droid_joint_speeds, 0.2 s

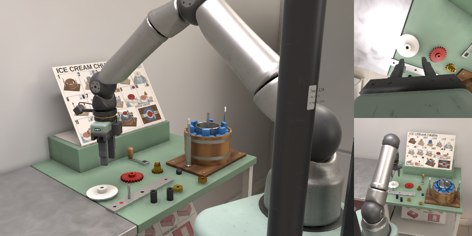R joints -13 44 19 90 -18 49 -12, 555 253 115, 0 0 -100, 78 -63 0, 47. Torso joints 573. Base. Camera -409 505 512, 86 -43 -27, -45 -89 -1

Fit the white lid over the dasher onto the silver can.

[-0.21, 0.30, -0.07, -0.05, -0.08, -0.27, 0.17, 0.57, 0.000, 0.000, 0.000, 0.00]
